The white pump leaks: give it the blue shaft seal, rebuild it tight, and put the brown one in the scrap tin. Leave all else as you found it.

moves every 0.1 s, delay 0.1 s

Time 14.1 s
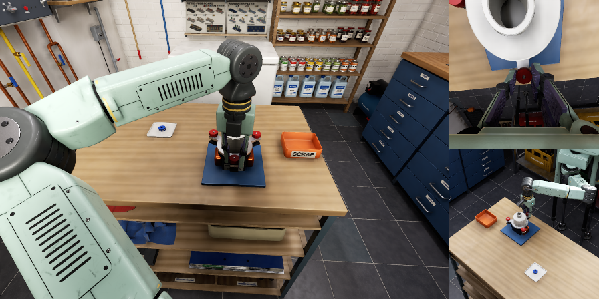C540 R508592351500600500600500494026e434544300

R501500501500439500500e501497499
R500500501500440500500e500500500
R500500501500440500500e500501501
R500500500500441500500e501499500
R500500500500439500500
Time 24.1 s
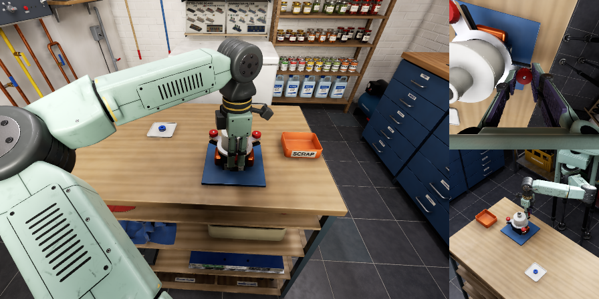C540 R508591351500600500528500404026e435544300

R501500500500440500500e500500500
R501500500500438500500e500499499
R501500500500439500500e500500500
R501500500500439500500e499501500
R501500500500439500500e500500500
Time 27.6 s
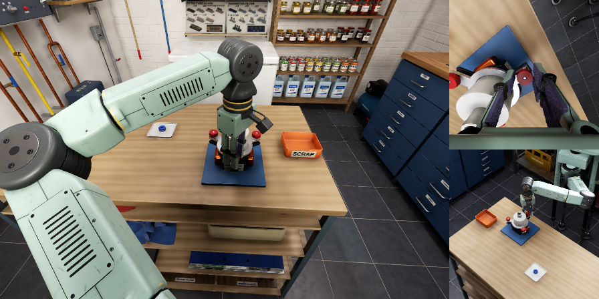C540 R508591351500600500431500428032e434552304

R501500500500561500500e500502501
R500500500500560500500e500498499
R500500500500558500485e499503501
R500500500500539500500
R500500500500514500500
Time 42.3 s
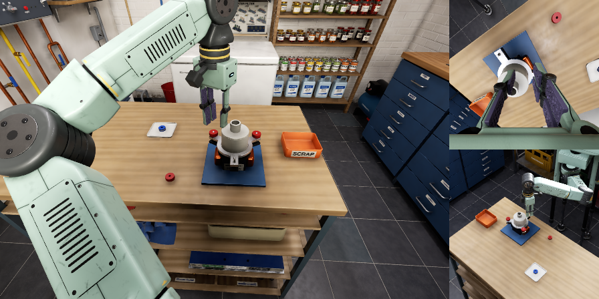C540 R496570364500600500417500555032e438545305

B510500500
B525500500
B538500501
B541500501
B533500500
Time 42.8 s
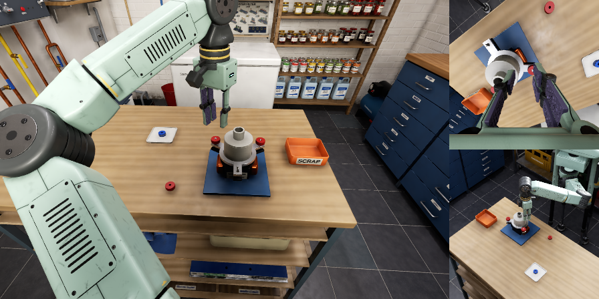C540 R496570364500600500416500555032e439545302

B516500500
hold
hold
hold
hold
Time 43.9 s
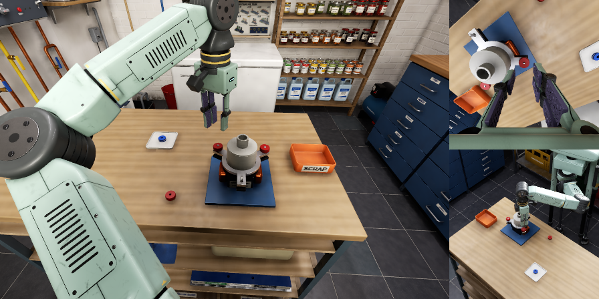C540 R496573364500600500418500557032e437547305

R500525500
R500524500
R500523500
R501522500
R500517500e497503498
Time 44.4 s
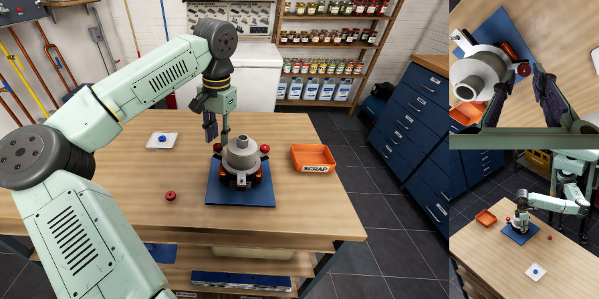C540 R496586364500600500420500560032e434555306

R500511500500500500485e498498497
R500505500500499500500e499496497
R500502500500498500500
hold
hold
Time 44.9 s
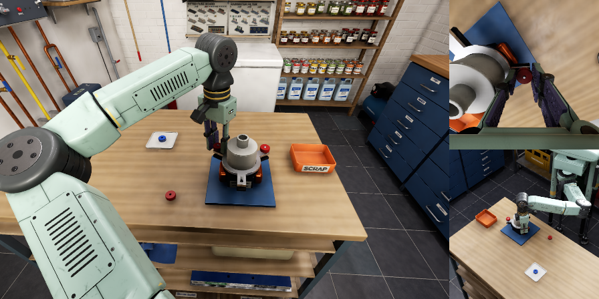C540 R496592364500600500419500559027e433555305

R500500500500475500500
R500500500500450500500
R500500500500440500500
R500500500500440500500
R500500500500439500500
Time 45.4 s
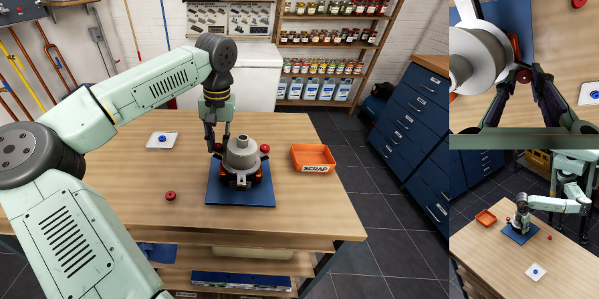C540 R496592364500600500400500506026e433550303

R500500500500441500500
R500500500500441500500e501491496
R501500500500440500500
R501500500500440500500e500500500
R501500500500441500500e499505502
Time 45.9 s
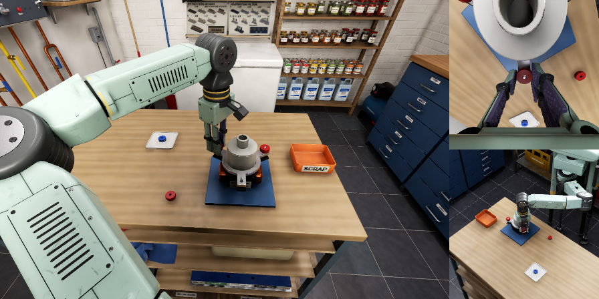C540 R496592364500600500451500413026e435543299

R501500500500441500500e499505502
R501500500500440500500e500500500
R501500500500440500500e500500500
R501500501500440500500e500499499
R501500501500440500500e500500500
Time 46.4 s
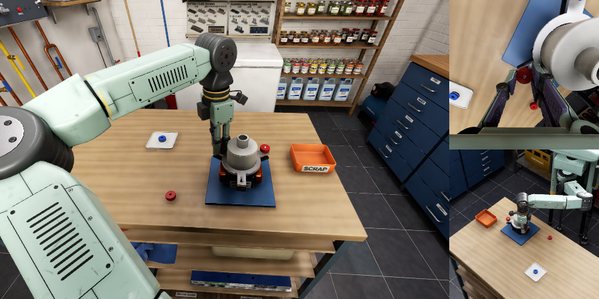C540 R496592364500600500556500417026e434544300

R501500501500439500500e500499500
R501500501501440500500e499502501
R501501501501440500500e500500500
R501500501500441500500e501500500
R501500501500439500500e501498499
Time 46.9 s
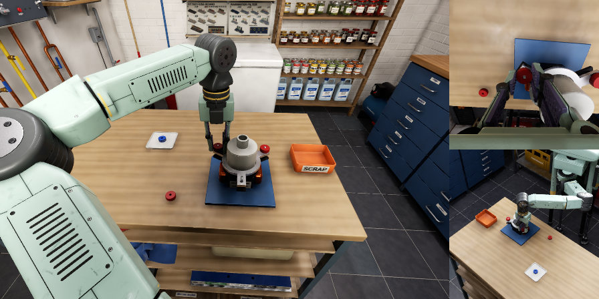C540 R496592364500600500599500513026e434544300

R501500501500440500500e500501501
R500500501500440500500e500499500
R500500501500441500500e501500501
R500500501500440500500e501499500
R500500501500440500500e501500501
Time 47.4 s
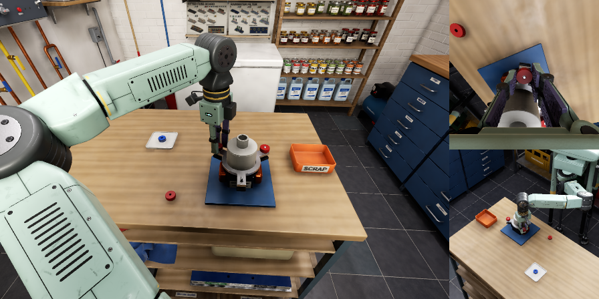C540 R496591364500600500532500595026e434543299

R500500501500444500500
R500501501500465500500
R500501501500488500500
hold
hold
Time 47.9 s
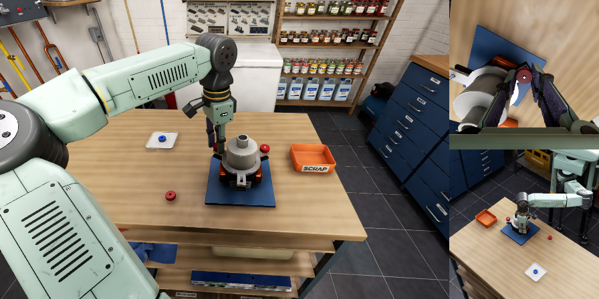C540 R496591364500600500458500591026e435541298

R500500500
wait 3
R500500500500506500510
R500501500500515500506
R500501500500533500500
R500500500500550500500
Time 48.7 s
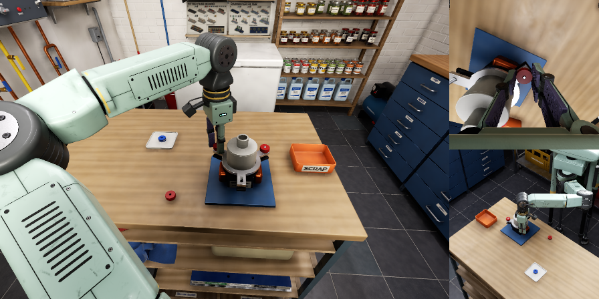C540 R496592364500600500467500594030e435542299

R500500500500558501500
R500500500500561501500e498521510
R500500500500561500500
R499500500500560500500e499510504
R500500500500561500500e500502501
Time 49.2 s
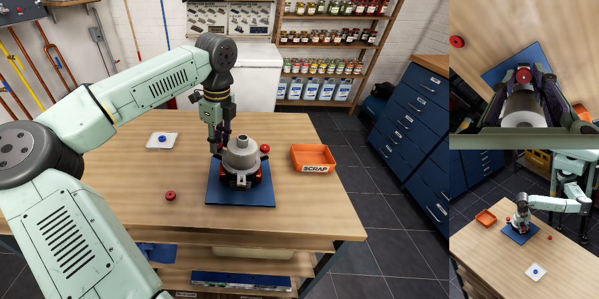C540 R496591364500600500564500577032e433552303

R500500500500561500500e500501501
R500500501500561500500e500499500
R500500501500561500500
R500500500500560500500e500499499
R500501500500561500500
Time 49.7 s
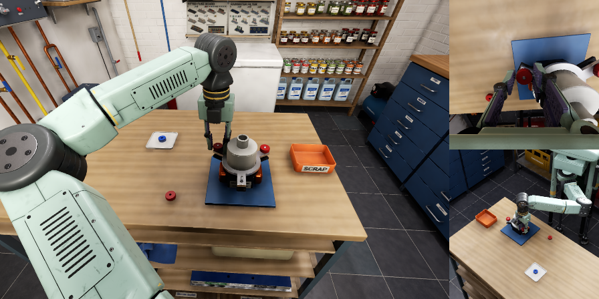C540 R496592364500600500597500475032e433553304

R500500500501560500500e501496499
R501500500500560500500
R500499500500560500500e500499500
R500500500500561500500e500498499
R500500500500562500500e500501500
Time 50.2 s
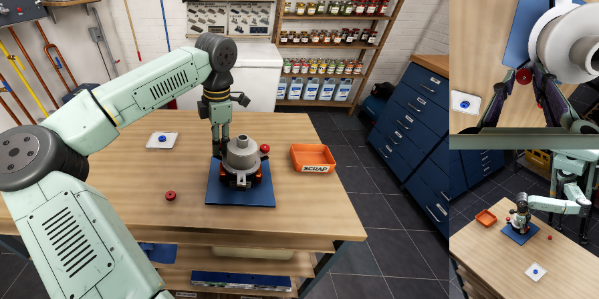C540 R496592364500600500520500402032e433553304

R500500500500561500500e500499499
R500500500500560500500
R500500499500561500500e500498499
R501501500500561500500e500499500
R500500500500558500485e500500500
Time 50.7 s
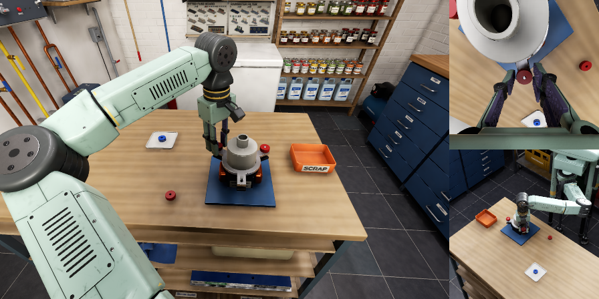C540 R496591364500600500420500440032e433553304

R500500500500540500500
R500500500500514500500
R500500500500481500500
R501500500500454500500
R500500500500441500500e502478491
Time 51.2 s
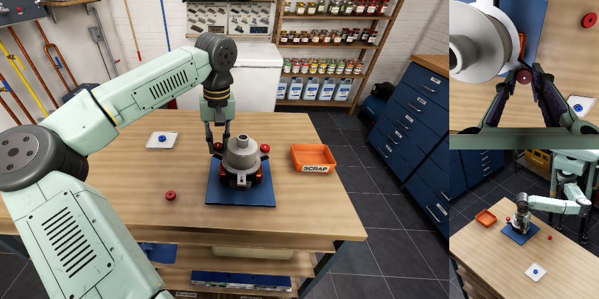C540 R496591364500600500402500481026e433552303

R500500500500440500500
R500500500500438500500
R500500500500440500500e502494498
R501500500500439500500e501498499
R501500500500440500500e500502501
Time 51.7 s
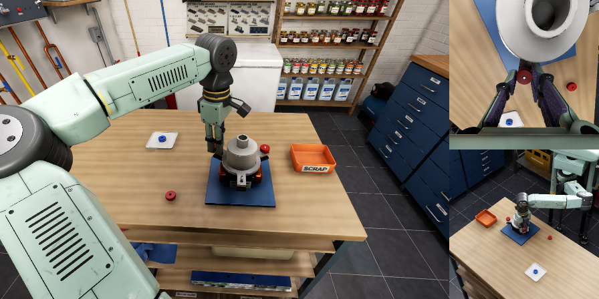C540 R496592364500600500473500404026e434544300

R501500500500440500500e499503501
R500500500500440500500e500501501
R500500500500440500500e500500500
R500500500500439500500e500500500
R501500500500439500500e500499500
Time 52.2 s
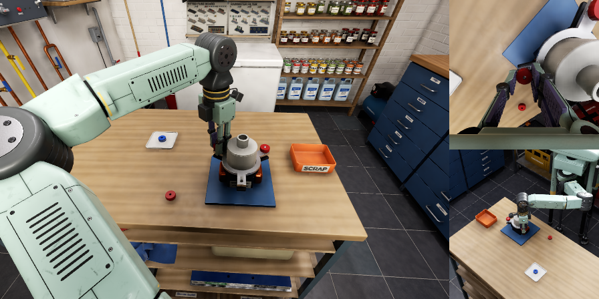C540 R496591364500600500575500434026e434544300

R501500500500440500500e500499500
R501500500500440500500e500499499
R500500500500438500500e501499500
R500500500500440500500e500502501
R501500500500441500500e500500500
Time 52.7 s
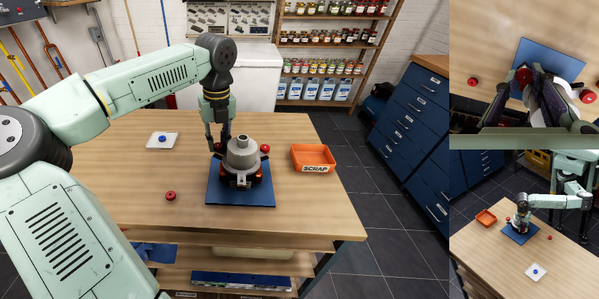C540 R496591364500600500592500540026e434543299

R501500500500440500500e500501501
R501500500500439500500e501498500
R501500500500439500500e501496499
R500500500500443500500e501498499
R500500500500465500500
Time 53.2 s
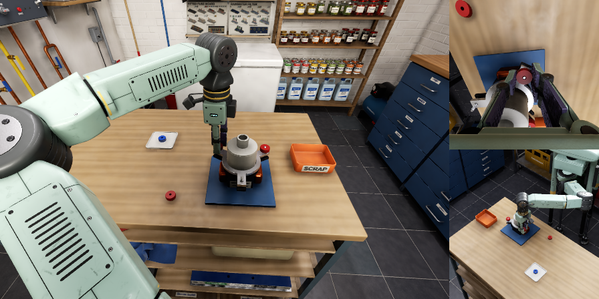C540 R496592364500600500503500600026e434543299

R500500500500486500500
hold
hold
R501500500500506500510
R501500500500515500506
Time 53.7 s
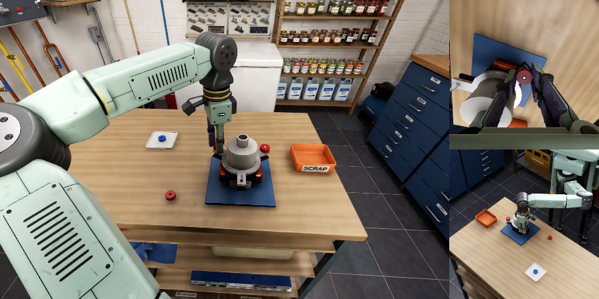C540 R496591364500600500472500596026e435542299

R501500500500534500500
R500500500500550500500e496519508
R499500500500558500500
R499500500500561500500
R500500500500561500500e499512505
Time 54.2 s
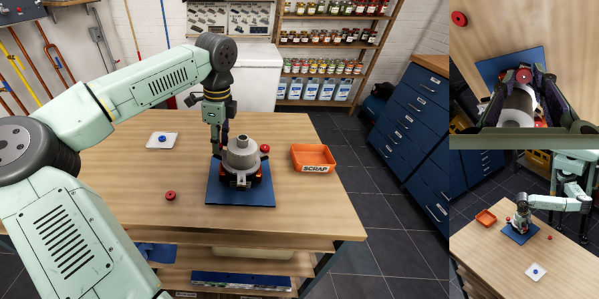C540 R496591364500600500539500592032e433549302

R500500501500561500500e500504502
R500500501500560501500
R500500500500560501500e500498499
R500501500500561500500
R500500500500561500500e500496498
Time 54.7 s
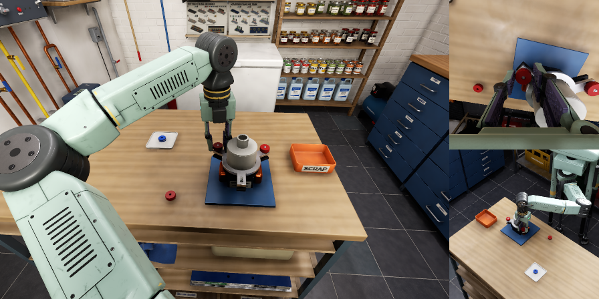C540 R496591364500600500600500504032e433553304

R500500500500561500500
R500499500500561500500e500498499
R500500500500559500500e500498499
R500500500500561500500e500496498
R500500500500560500500e500499500
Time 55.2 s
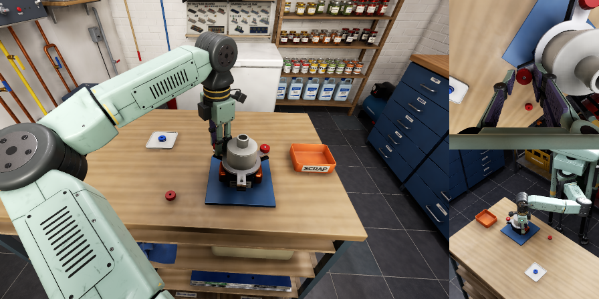C540 R496591364500600500546500411032e433552303

R500500501500560500500e500502501
R501500500500561500500e500500500
R501500500500561500500
R500500500500562500500e500498499
R500501500500561500500
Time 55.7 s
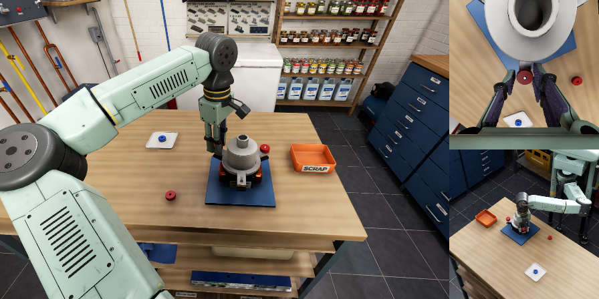C540 R496591364500600500441500420032e433553304

R500500499500560501500e500497499
R500500500500558500485e500498499
R500500500500539500500
R500500500500514500500
R501500500500481500500
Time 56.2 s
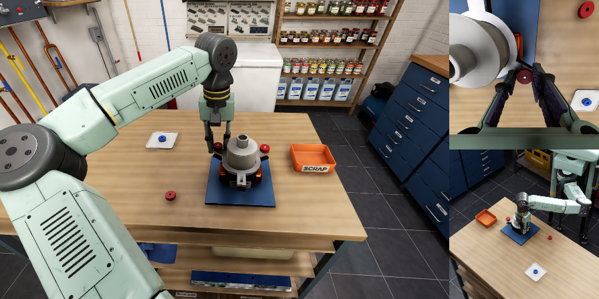C540 R496591364500600500400500506027e433553303

R501500500500454500500
R501500500500441500500
R501500500500440500500
R501500500500439500500
R501500500500439500500e502491496
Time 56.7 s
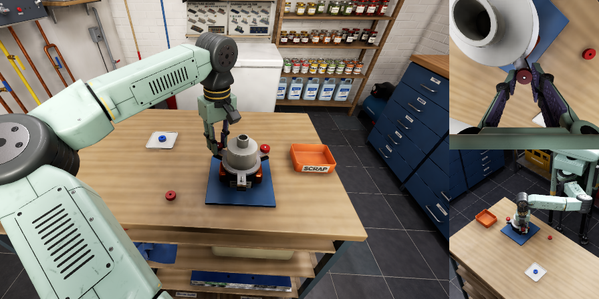C540 R496591364500600500422500437026e434546301

R501500500500440500500e500500500
R501500500500439499500e499501500
R501500500500438499500e500499500
R501500500500438500500e500500500
R501500500500438500500e500500500
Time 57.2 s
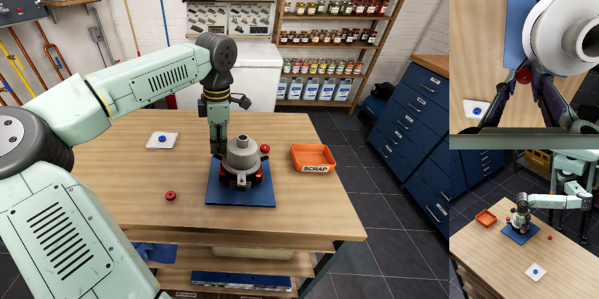C540 R496591364500600500523500403026e434544300

R501500500500439500500e500499499
R501500500501438500500e500499499
R501500500501438500500e500500500
R501500500500439500500e499503501
R501500500500438500500e500499500
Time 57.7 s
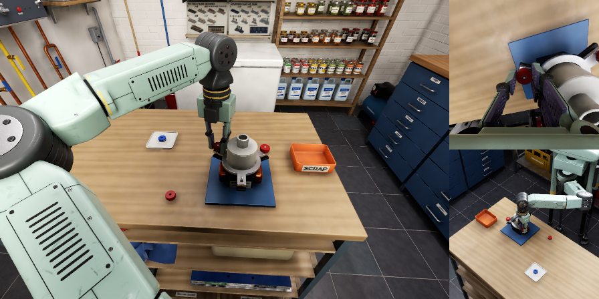C540 R496591364500600500598500479026e434543300

R501500500500440500500e500501500
R501500500500440500500e501498499
R501500500500440500500e500500500
R501500500500440500500e500499500
R501500500500439500500e500503502
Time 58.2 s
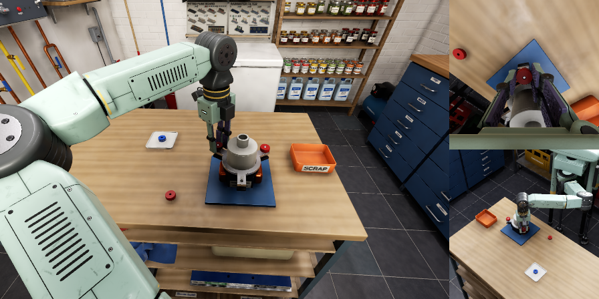C540 R496591364500600500561500579026e434543300

R501500500500442500500e501499500
R501500500500464500500
R501500500500487500500
hold
hold
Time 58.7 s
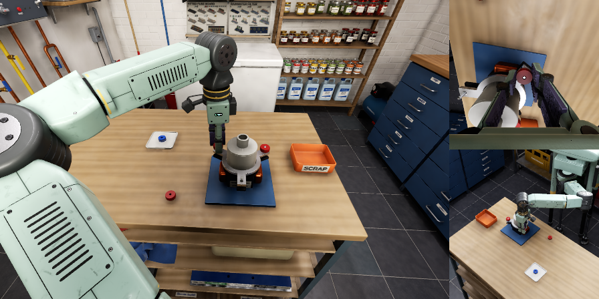C540 R496591364500600500488500599026e435542299

R501500500500506500510
R501500500500515500506
R500499500500534500500
R499500500500551500500
R499500500500559500500
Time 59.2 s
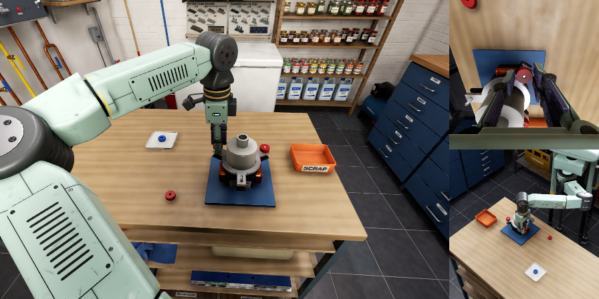C540 R496591364500600500513500599032e434544300

R500500501500560500500e498520509
R500500501500561500500e499513506
R500501500500560500500e500504502
R500500500500560500500
R500500500500560500500e500499500
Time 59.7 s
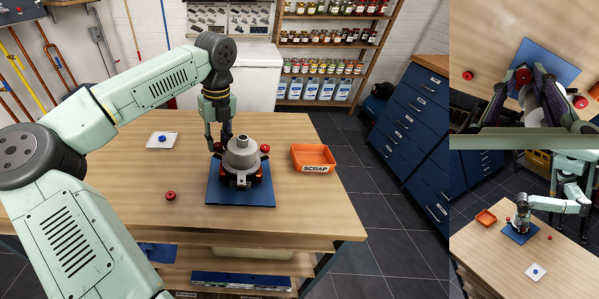C540 R496591364500600500595500532032e433552303

R500500500501561500500
R500500500501560500500e500496498
R500500500500561500500
R500500500500561501500e501498500
R500500500500561500500e500499500
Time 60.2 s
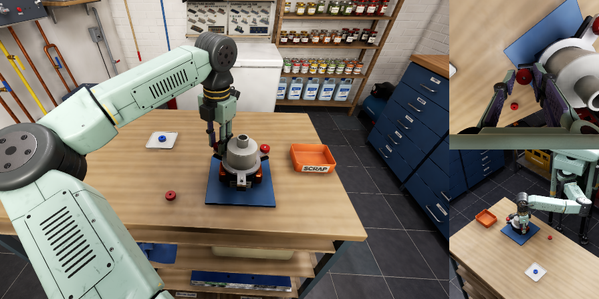C540 R496591364500600500571500429032e433553304

R500500500500560500500e500500500
R500500500500562500500e501498500
R500500500500562500500
R500500500500560500500e500499500
R501501500500560500500e500500500
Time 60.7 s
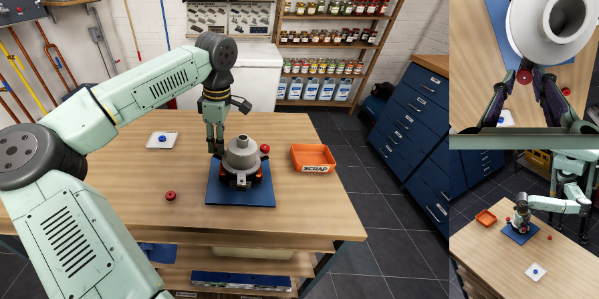C540 R496591364500600500465500406032e433553304

R500500500500561500500e501494498
R500500500500560500500
R500499500500562500500e500497499
R501500500500558500485e500498499
R500500500500538501500
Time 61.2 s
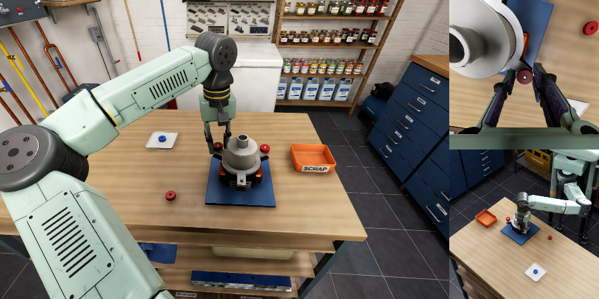C540 R497591364500600500400500491032e433552303

R500500500500515500500
R501500500500481500500
R501500500500453500500
R501500500500441500500
R500500500500440500500
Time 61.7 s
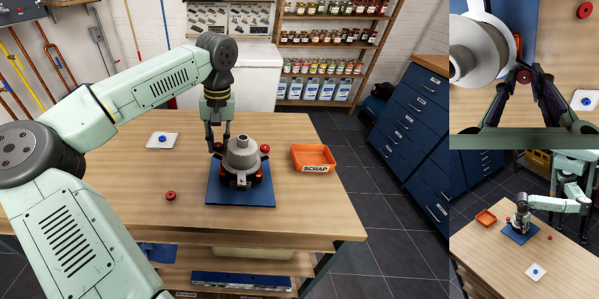C540 R496591364500600500400500491026e434550303

R500500500500439500500
R500500500500439500500e501492496
R501500500501439500500e500499499
R501500500500440500500e500500500
R501500500500439500500e500499500
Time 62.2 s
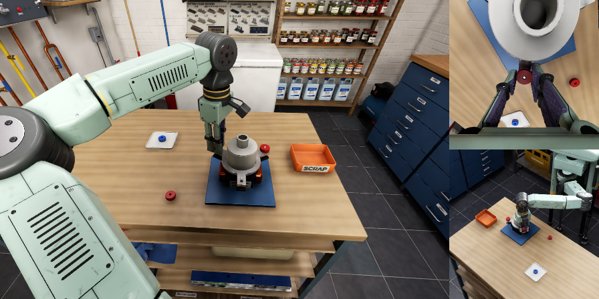C540 R496591364500600500464500407026e434544300

R501500500501439500500e499500499
R501500500500440500500e500499499
R501500500500439500500e500499499
R501500500501440500500e499504501
R501500500500439500500e500500500
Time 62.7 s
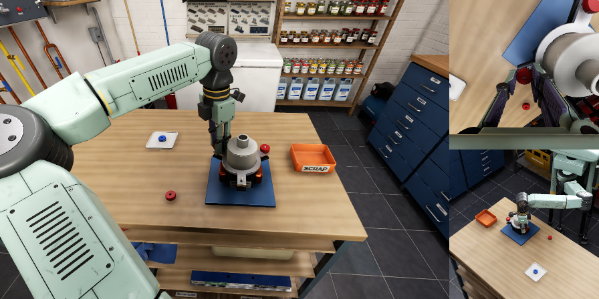C540 R496591364500600500569500427026e435543300

R501500500500439500500e500501501
R501500500501439500500e500498499
R501500500500440500500e500500500
R501500500500440500500e501498500
R501500500500439500500e500503502
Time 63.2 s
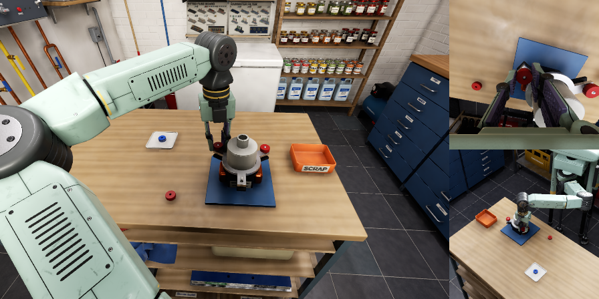C540 R496591364500600500595500530026e434543300

R501500500500439500500e501499500
R501500500500440500500e501500501
R501500500500443500500e501498500
R501500500500464500500
R501500500500487500500
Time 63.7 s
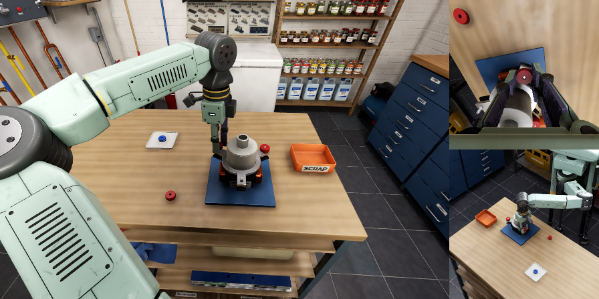C540 R496591364500600500515500599026e434543299

hold
hold
R501500500500506500510
R501500500500515500506
R501499501500534500500
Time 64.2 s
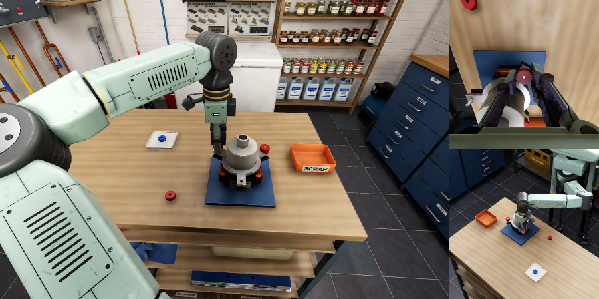C540 R496591364500600500506500600027e434543299

R499500501500551500500
R499500500500559500500
R499500500500560500500e498521509
R500500500500560500500e499514506
R500501500500560500500e500503502
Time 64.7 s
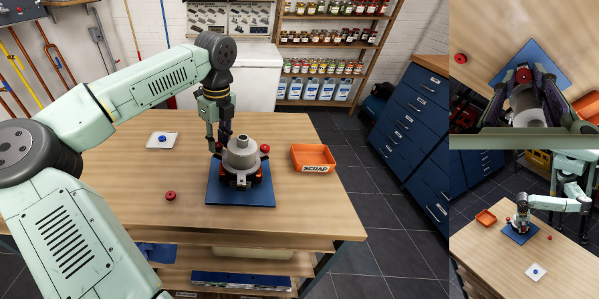C540 R496591364500600500582500558032e433551303

R500500500501560501500
R500500500501560500500e500498499
R500501500500560500500
R500500500500561500500e501497499
R501500501500561500500
